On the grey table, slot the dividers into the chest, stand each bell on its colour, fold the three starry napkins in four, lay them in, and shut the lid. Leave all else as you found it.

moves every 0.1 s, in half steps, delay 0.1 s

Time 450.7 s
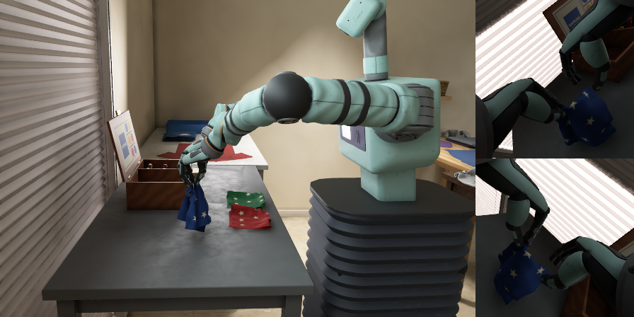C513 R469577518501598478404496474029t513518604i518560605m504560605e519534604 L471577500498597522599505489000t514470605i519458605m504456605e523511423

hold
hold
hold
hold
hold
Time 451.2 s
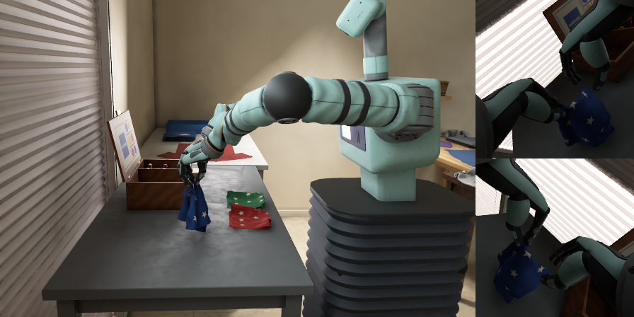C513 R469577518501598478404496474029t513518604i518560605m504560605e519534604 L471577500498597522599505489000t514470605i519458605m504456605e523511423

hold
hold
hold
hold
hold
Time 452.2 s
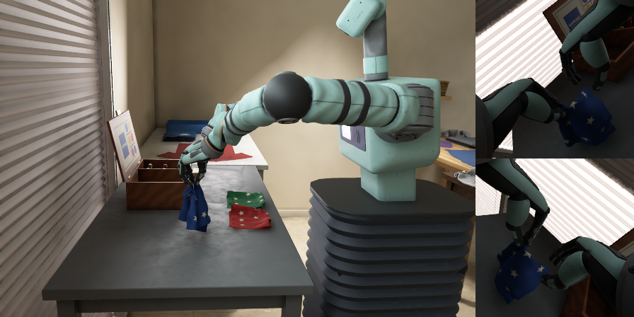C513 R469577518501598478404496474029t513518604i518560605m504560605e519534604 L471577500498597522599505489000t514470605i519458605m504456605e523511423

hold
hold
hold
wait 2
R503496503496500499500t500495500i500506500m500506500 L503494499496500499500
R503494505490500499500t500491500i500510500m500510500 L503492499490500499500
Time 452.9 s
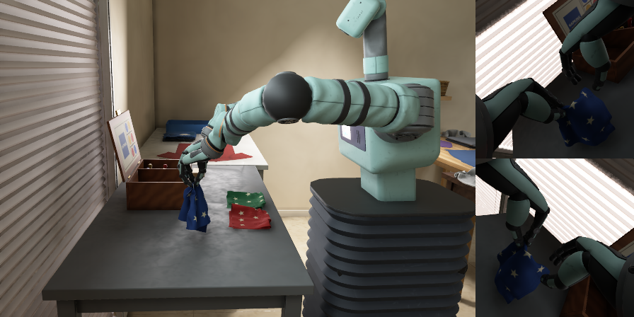C513 R469577518502598478404496474030t513518604i518560605m504560605e519534605 L471577500498598522599505489000t514470605i519458605m504456605e523510423

R503494505485500500500 L503490503485500500500
R502494507482500498500 L503488505484500499500
R501492509480500498500 L503488503482500498500
R501494509480500498500 L502488501480500498500
R501494509479500500500 L501488503480500498500
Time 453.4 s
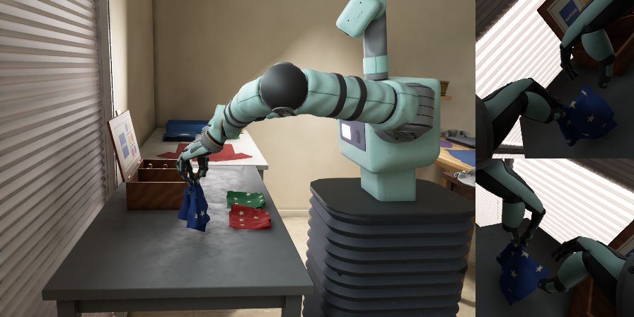C513 R469576520503593464403494475048t513510604i518570605m504570605e522536609 L471575500499600509599502488000t514470605i519458605m504456605e522506428

R501492509479500500500 L501488503482500498500
R502492507480500498500 L502486501482500498500
R502494507480500498500 L502486501479500500500
R502494507477500499500 L503488503479500500500
R501494509477500499500 L503488503480500498500
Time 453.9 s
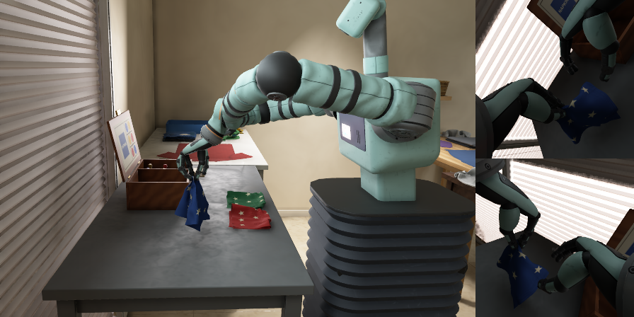C513 R469574522504583445403490477048t513509604i518570605m504570605e529541616 L471572501500599488599498488000t514469605i519458605m504456605e520500439

R501494509480500498500 L502488501480500498500e499482537
R502494507480500498500 L502488501482500498500
R502494507479500500500 L504488501482500498500
R502494507480500498500 L502488501480500498500
R503494505482500498500 L502490501482500498500
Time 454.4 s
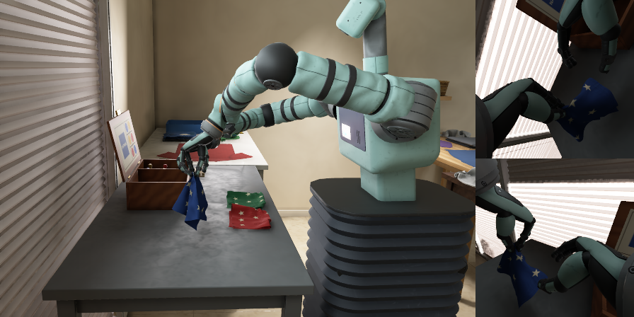C513 R469573524505572430403487479048t513509604i518570605m504570605e533543619 L471570501502596472599494489000t513469605i519458605m504456605e520496447

R501494503484500499500 L504492501485500500500
R502496501488500498500 L502492501489500501500
R504496501492500500500 L501492498494500500500
hold
L503498499498500499500
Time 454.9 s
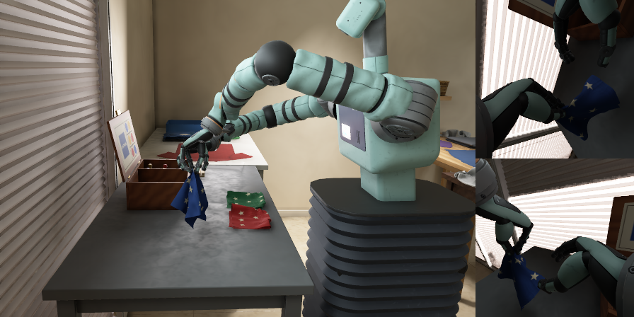C513 R469572525506561421403485481048t513509604i518570605m504570605e535544621 L471568501503591460599492490000t513469605i519458605m504456605e521495453

hold
hold
L503496497
hold
hold
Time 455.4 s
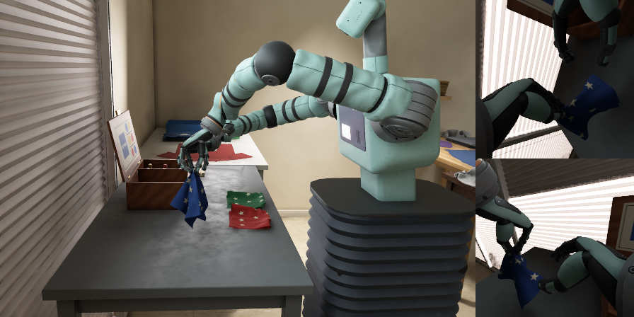C513 R469572525506561421403485481048t513509604i518570605m504570605e535544621 L471568501503591459599492490000t513469605i519458605m504456605e521495453

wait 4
R504496495
hold
hold
hold
R505502491501502503500
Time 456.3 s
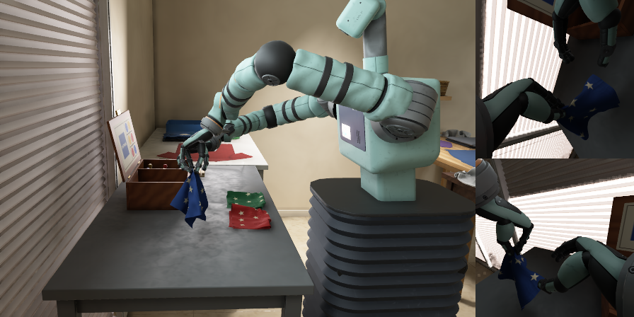C513 R469572525506561421403485481048t513509604i518570605m504570605e535545621 L471568501503591459599492490000t513469605i519458605m504456605e521495453

R509506484500504506500
R511508478498508512500
R513510473500512515500
R514514469500512515500
R511518470499512516500
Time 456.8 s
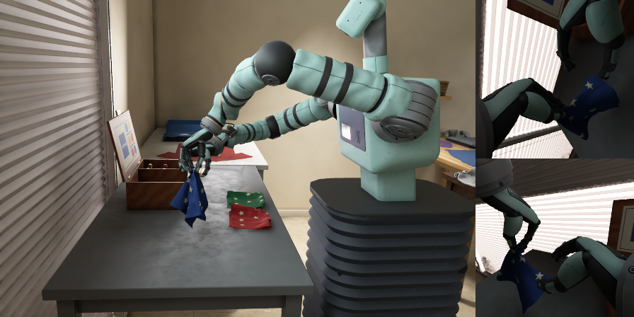C513 R471575519495561421404476487048t513509604i518570605m504570605e540561615 L471568501503591459599492490000t513469605i519458605m504456605e521495453

R511520472500512515500
R510522476498510512500
R509522478499508510500e523546467
R508520481500506508500
R507514485500504506500
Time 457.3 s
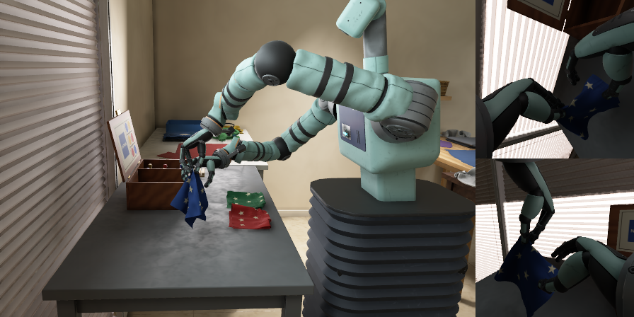C513 R472582513481559422406465496048t513509604i518570605m504570605e547577606 L471568501503591459599492490000t513469605i519458605m504456605e520495453

R505506491501504504500
R504502495
hold
hold
hold
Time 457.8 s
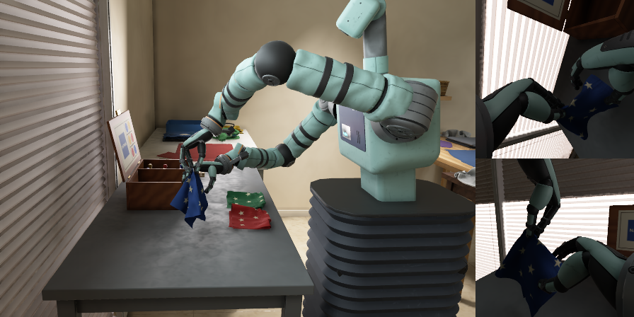C513 R473584511478559422407463498048t513509604i518570605m504570605e549579603 L471568501503591459599492490000t513469605i519458605m504456605e520495453

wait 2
R501498498499496497500
R499498497500494494500
R497498495502490488500
R497500497501486484500
R497500497502484482500
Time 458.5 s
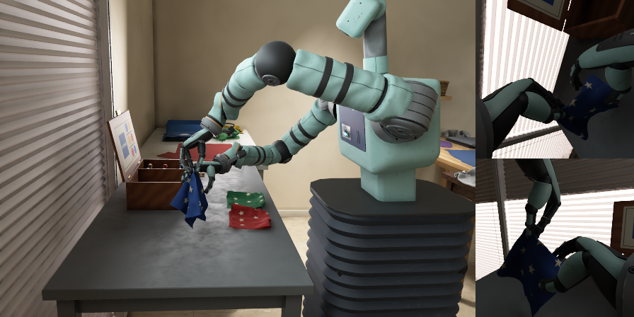C513 R472584511485560421406468494048t513509604i518570605m504570605e545575606 L471568501503591459599492490000t513469605i519458605m504456605e520495453

R495500496502484480500
R497500495502484480500
R500500494502486480500
R502500494502486482500
R501500496502488486500
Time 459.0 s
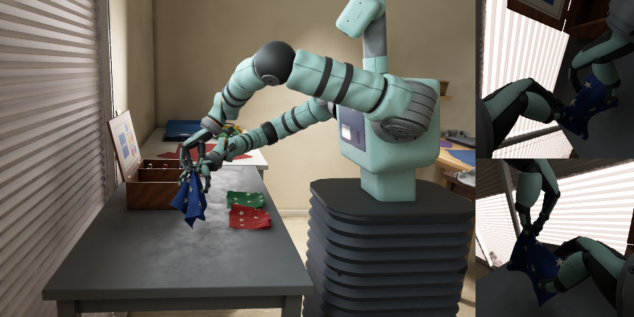C513 R472585510510561421403488478048t513509604i518570605m504570605e530554610 L471568501503591459599492490000t513469605i519458605m504456605e520495453

R501500496501492490500
R503498497502494492500
hold
hold
hold
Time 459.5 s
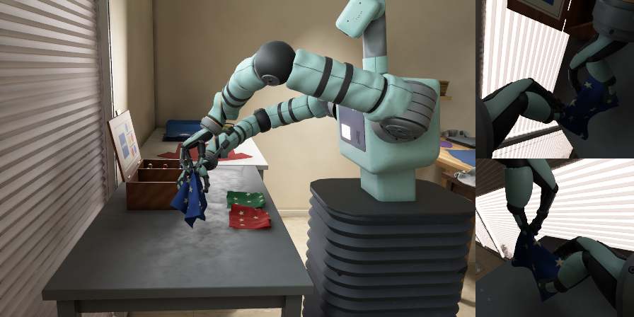C513 R472586510519561423404495473048t513509604i518570605m504570605e526547610 L471568501503591459599492490000t513469605i519458605m504456605e521495453

hold
R503498497
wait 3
Rt500506500i500495500m500495500
hold
Ri500495500m500495500
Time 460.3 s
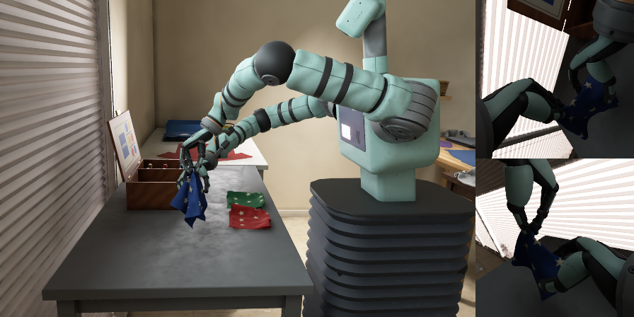C513 R472586509519561423404495473043t513512604i518567605m504568606e526547610 L471568501503591459599492490000t513469605i519458605m504456605e521495453

Rt500504500i500495500m500495500
Rt500504500i500495500m500495500
Ri500495500m500495500
Rt500504500i500496500m500495500
Ri500496500m500494500
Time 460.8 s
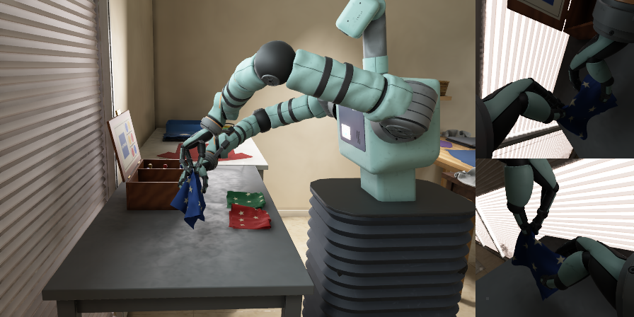C513 R472586509519561423404495473031t513517604i518561605m504561606e526547610 L471568501503591459599492490000t513469605i519458605m504456605e521495453

Rt500504500i500496500m500494500
Rt500504500i500496500m500494500
Rt500504500i500496500m500494500
Rt500504500i500495500m500494500
Rt500504500i500495500m500494499
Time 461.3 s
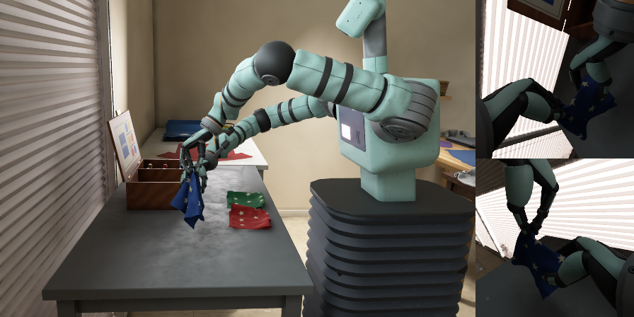C513 R472586509519561423404495473018t513522604i518554605m504552606e526547610 L471568501503591459599492490000t513469605i519458605m504456605e521495453

Rt500504500i500495500m500494499
Rt500504500i500495500m500495500
Rt500504500i500495500m500496500
Rt500504500i500495500m500495500
Rt500505500i500495500m500495500
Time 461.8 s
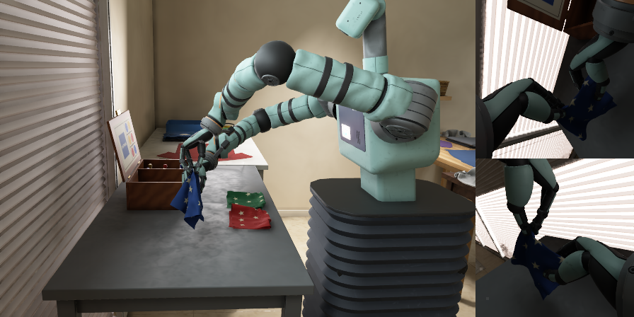C513 R472586509519561423404495473004t513529604i518546605m504543605e526547610 L471568501503591459599492490000t513469605i519458605m504456605e521495453

Rt500505500i500494499m500495500
Rt500506500i500494499
Rt500504499i500497499m500498499
Rt501512496i499493497m500495497
Rt501520493i499488495m500492496
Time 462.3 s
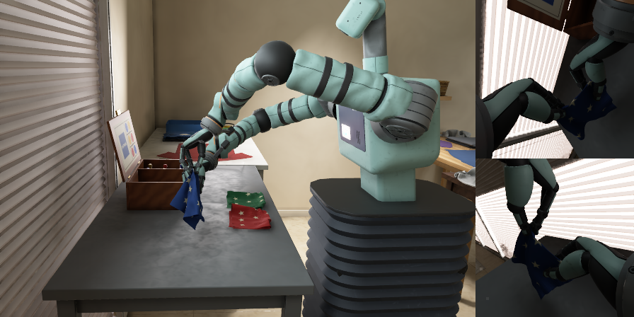C513 R472586509519561423404495473000t513529606i518542605m504541607e526547610 L471568501503591459599492490000t513469605i519458605m504456605e521495453

Rt502525490i498486494m501490495
hold
Ri495490495
Rt503526490i497489495
hold
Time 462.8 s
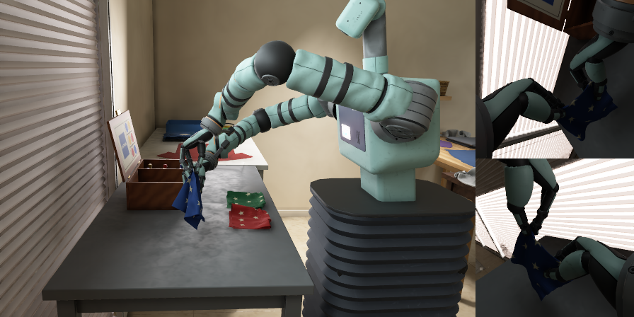C513 R472586509519561423404495473000t512528606i520539605m501540607e526547610 L471568501503591459599492490000t513469605i519458605m504456605e521495453

hold
Ri499486494
hold
hold
hold
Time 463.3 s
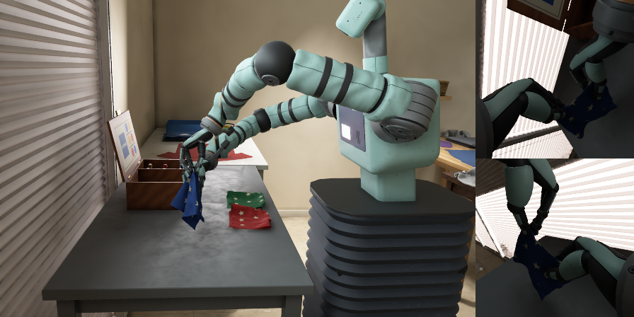C513 R472586509519561423404495473000t512529606i518540605m502540607e526547610 L471568501503591459599492490000t513469605i519458605m504456605e520495453

Ri498487494
hold
hold
hold
hold
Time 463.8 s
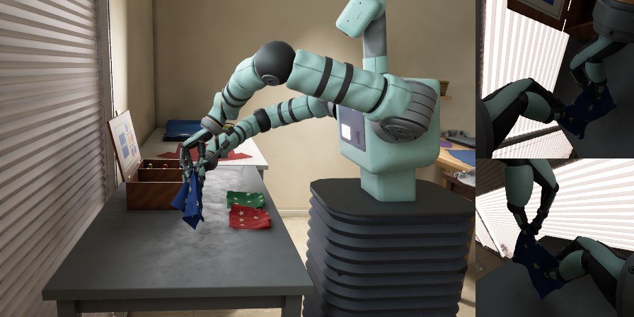C513 R472586509519561423404495473000t512529606i518540605m502540607e526547610 L471568501503591459599492490000t513469605i519458605m504456605e521495453

hold
hold
hold
hold
hold
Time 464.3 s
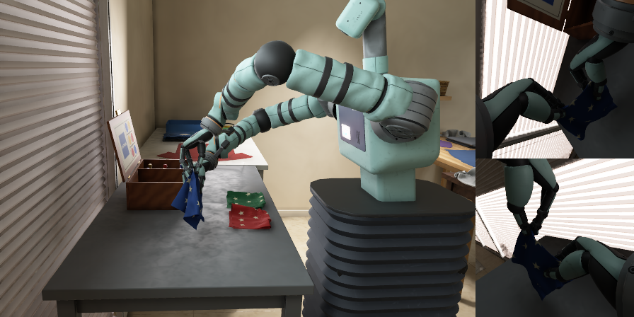C513 R472586509519561423404495473000t512529606i518540605m502540607e526547610 L471568501503591459599492490000t513469605i519458605m504456605e521495453

hold
hold
R498496499504500501500 L499500497506500502500
R493496502510500503500 L493502496511500504500
R487494502517502507500 L487506494516500503500
R480494504522504509500 L481508494520500504500
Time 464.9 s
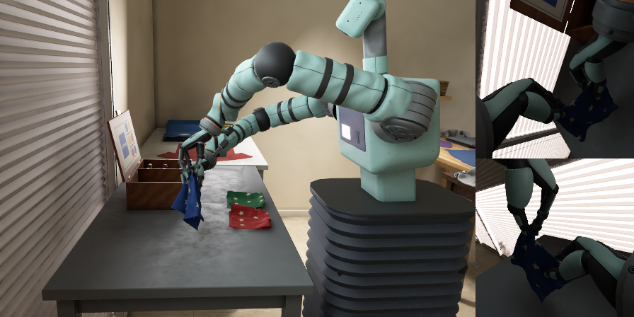C513 R470586510518565426404495472000t512529606i518540605m502540607e525546610 L469569501502593464599494489000t513469605i519458605m504456605e520496451

R477494506524502510500 L479510493524500505500
R477494506524502510500 L480510492525500506500
R477494506524504510500 L480510492525502506500
R477494506524504510500 L480510492524502505500
R477494506524502510500 L479510493524500505500
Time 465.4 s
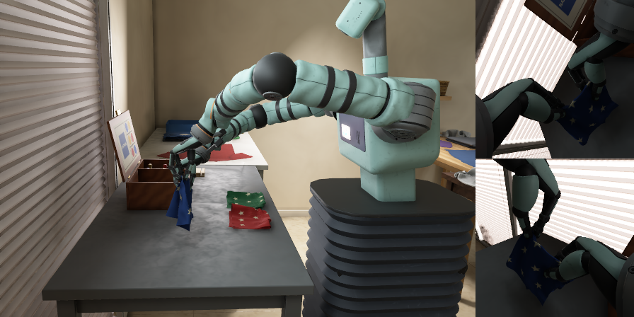C513 R463586513509581442404492474000t512529606i518540605m502540607e522542606 L463573500498599486599500488000t514469605i519458605m504456605e520502442

R479496506524502510500 L479510493524500505500
R479496506524504510500 L479512493524502505500
R477494506526504510500e481476473 L479512493525502506500
R477494506525502508500e481478473 L481512492524500505500
R482496505521502507500e486486477 L483510493520500504500
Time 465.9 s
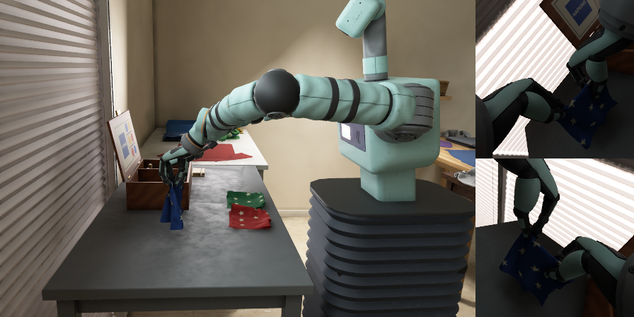C513 R456586515500593463404490474000t512529606i518540605m502540607e518537601 L456577499494599508599507488000t514470605i519458605m504456605e520510433

R486498504517502507500 L485508495518500503500
R489494503515502507500 L489504496515500505500
R493496502511500504500 L494502498510500503500
R497496501506500502500 L498500499506500502500
R499496502
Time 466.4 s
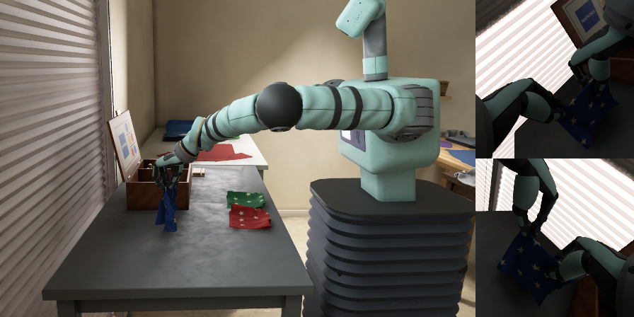C513 R451586517496597476404489474000t512529606i518540605m502540606e515534596 L452579499491597522599512489000t514470605i519458605m504456605e521516429

hold
hold
hold
hold
hold
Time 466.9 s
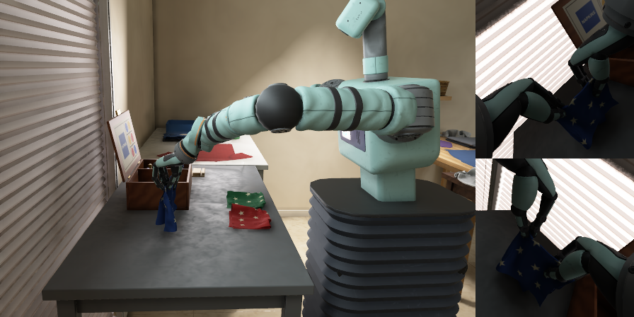C513 R451586517495597476404489474000t512529606i518540605m502540606e515534596 L452579499491597522599512489000t514470605i519458605m504456605e521516429

R502498501
hold
hold
hold
hold
hold
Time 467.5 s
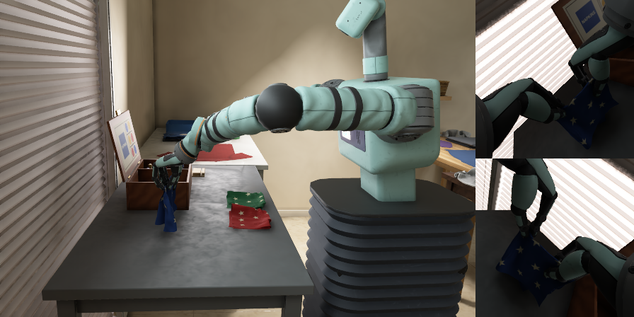C513 R451586517495597476404489474000t512529606i518540605m502540606e515534596 L452579499491597522599512489000t514470605i519458605m504456605e521516429

hold
R510492495502500501500 L511494493503500499500
R518488489504500501500 L519490487504500499500
R527484481504500499500 L527488479507502498500
R535480475507500498500 L536486473507502498500
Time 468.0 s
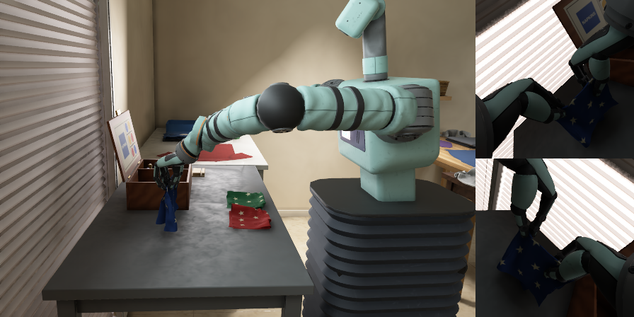C513 R453585515495597478404489474000t512529606i518540605m502540606e514533596 L454578497491597524599512489000t514470605i519458605m504456605e523515424

R538476472507500498500 L539484470509500499500
R538476472507500498500 L541484469509500497500
R540482473507500498500 L541486469508500496500e523486459
R540484473507500498500 L542490471508500496500
R542486473509500499500 L542494471509502499500
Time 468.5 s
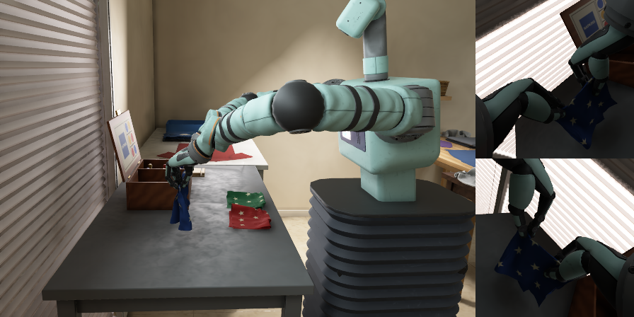C513 R464580508497599485404493473000t512529606i518540605m502540606e512530591 L465575489493595532599510490000t514470605i519458605m504456605e529513411

R544488472511500499500 L543496469511502499500
R544494472511500499500 L545500470511500497500
R544496472511500499500 L544502472511500497500
R544496474511500499500 L542504473511502499500
R544496474509500499500 L542504473511502499500
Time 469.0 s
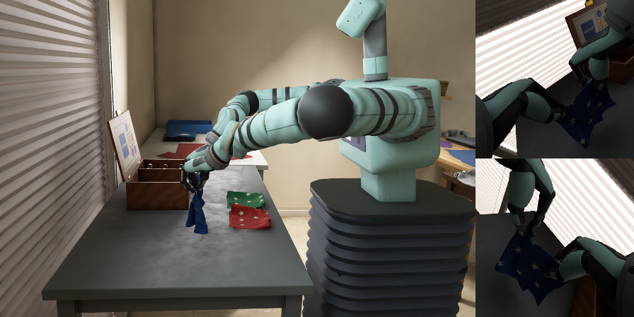C513 R475578500498600494404496473000t512529606i518540605m502540606e510528582 L477575481495591542599510491000t514470605i519458605m504456605e539515398

R544498474509500499500 L544504474509500499500
R544496474509500499500 L544504474509500499500
R544496474509500499500 L544504474509500499500
R543496476511500499500 L544504474509500499500
R541496477509500499500 L543502478508502500500
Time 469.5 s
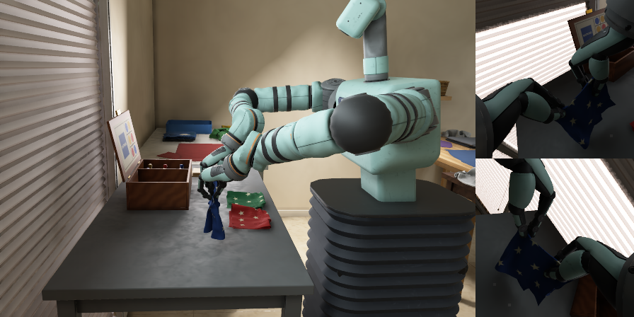C513 R486578493498600502404499473000t512529606i518540605m502540606e509526574 L487577474495587549599510491000t514470605i519458605m504456605e549518390

R538496478508500500500 L538502480508502500500
R533498483506500500500 L531502482507500498500
R523496488504500499500 L525500487504500499500
R516498495 L517500493
R511498497503500499500 L509500497503500499500
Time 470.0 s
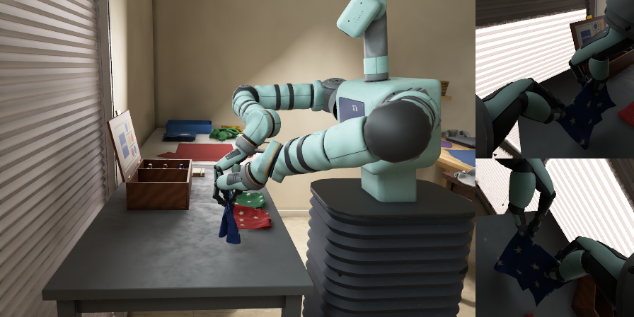C513 R495578488499600510404501473000t512529606i518540605m502540606e508523563 L497578468496583555599511492000t514470605i519458605m504456605e560519384

R507496498 L506498500
hold
hold
hold
hold
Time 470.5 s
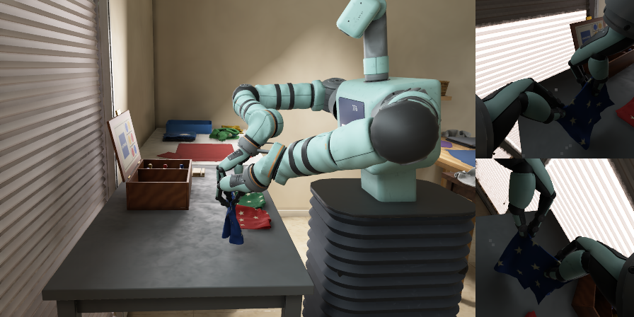C513 R496578487499599511404502473000t512529606i518540605m502540606e508522562 L497578467496583556599510492000t514470605i519458605m504456605e560519383

hold
hold
R501498504 L501496504
R501498504499500502500
hold
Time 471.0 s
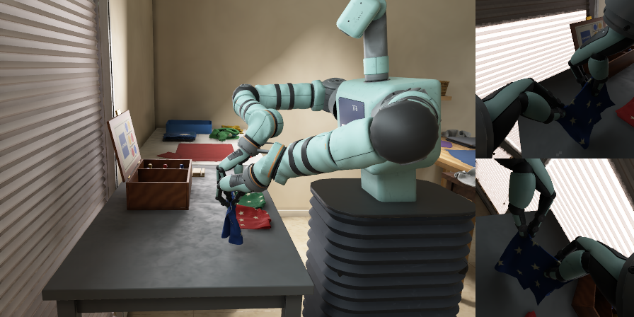C513 R496578487499599511404502473000t512529606i518540605m502540606e508523562 L497578468496583556599510492000t514470605i519458605m504456605e560519383

hold
hold
R501500503 L501502503
R501506503 L501508503
R501514503 L503514503499500502500e495510503
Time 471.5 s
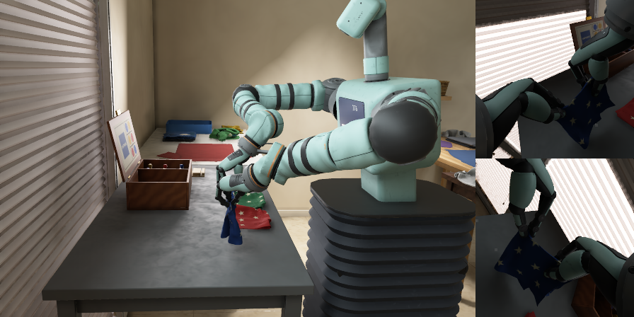C513 R496579487499599511404501473000t512529606i518540605m502540606e508523562 L497579468496583556599510492000t514470605i519458605m504456605e560519383

R499516502499502497500 L501518503
R491514501 L491514501500500500500
R483510501499502497500 L483510501501502496500
R479506500499502496500 L479508500499502496500
R479504502 L477506499
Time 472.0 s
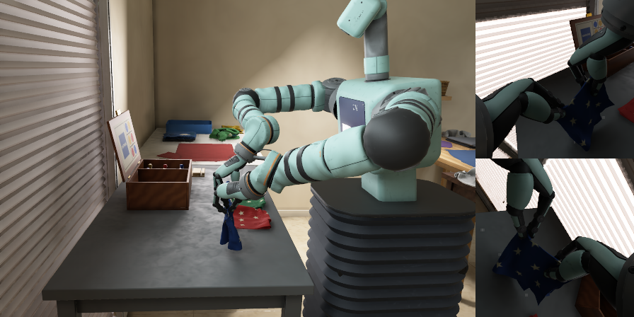C513 R494583487501599510403503475000t512529606i518540605m502540606e509526563 L495583468497583556599509491000t514470605i519458605m504456605e558521385

R479504500 L479504500
R479504500501498503500 L481504500499498502500
R483504501501498504500 L482504498499498504500
R485502502 L485502500
R489502501499500504500 L489500501
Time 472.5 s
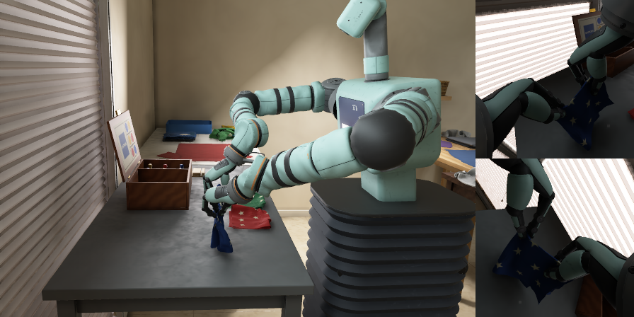C513 R487585487501599511403504474000t512529606i518540605m502540606e509528562 L489586467497583556599510491000t514470605i519458605m504456605e554522387

R495500503 L493500502501498503500
hold
R501496503 L501498503499500502500
hold
hold
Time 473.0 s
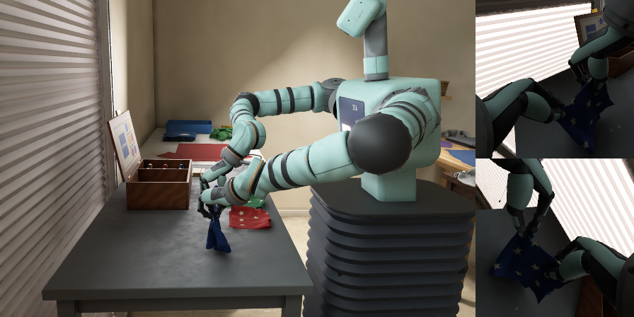C513 R485586487499599511403502474000t512529606i518540605m502540606e509529562 L487586467495583556599511492000t514470605i519458605m504456605e554524387

hold
L502496501
hold
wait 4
R504498501499498504500 L503498503499500502500
R506500502498496508500 L506500502498498506500
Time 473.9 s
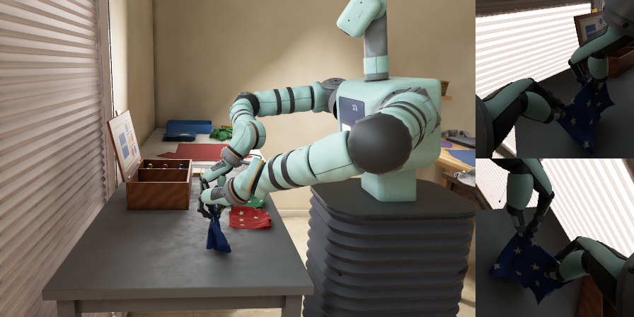C513 R485586487499599510403501474000t512529606i518540605m502540606e509529562 L487586467495583556599511492000t514470605i519458605m504456605e554524387

R508502502498496512500 L508502502499496510500
R510504503500494515500 L510502503500494515500
R514508502498494514500 L514504502497494516500
R516508503495494515500 L516506503495494515500
R518510503494496513500 L518506503496496513500
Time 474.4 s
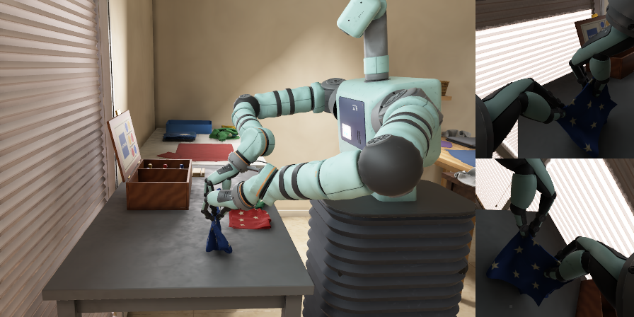C513 R488588486485599508406488469000t512529606i518540605m502540606e509532564 L489588467482583553597524496000t513470605i519458605m504456605e559534385

R520512504495498509500e501510503 L520506504495498509500
R520514504494498505500 L518508503494498505500
R516514503494498500500 L516510503495498503500
R511514504495500496500 L511512504494500500500
R509514505495502496500 L510510503493502496500
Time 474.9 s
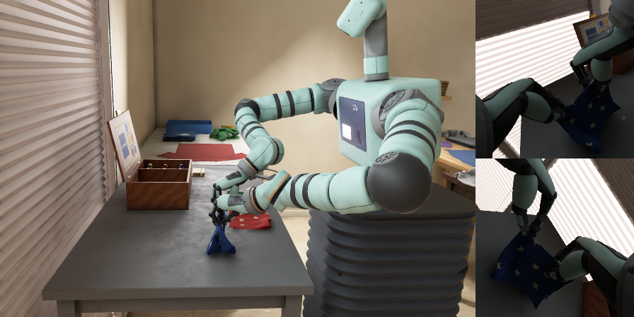C513 R491592487481598503407483468000t512529606i518540605m502540606e510535565 L493591467477584549596528497000t513470605i519459605m504456605e562538385

R505510504495502496500 L508506502
R504504501 L505502504497500497500
L503500503
L502498501
hold
hold
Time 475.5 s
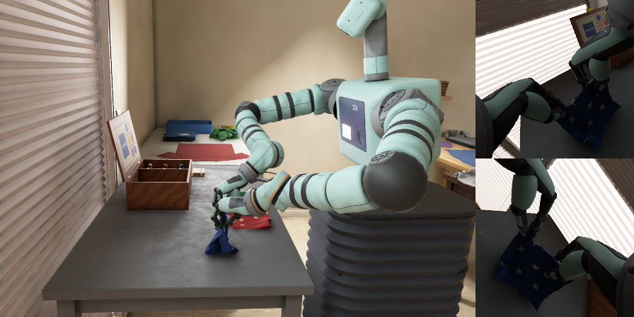C513 R492595487483599500406484469000t512529606i518540605m502540606e510537566 L494593468480586547597525495000t513470605i519458605m504456605e561538385

hold
R497498503499500497500 L497500501499502497500
R493500502500502494500 L491502501500504492500
R487504502500504487500 L483502501502504488500
R481504500501504484500 L479504500501504484500
